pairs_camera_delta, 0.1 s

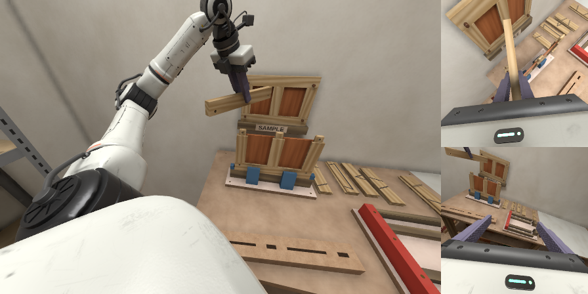R 438 215 -104, 18 -18 97, 98 -8 -20, 128. L 85 -178 530, 37 55 75, 67 40 -63, 22. Base. Head 57 33. Camera 543, 0 -84 -55

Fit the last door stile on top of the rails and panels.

R: position x=+0 y=+0 z=+0 | L: position x=+28 y=-15 z=-16 rotation rx=+0.5 ry=+7.5 rz=+4.9 grip=-22 | base forward=+0 left=+0 turn_left=+0.0
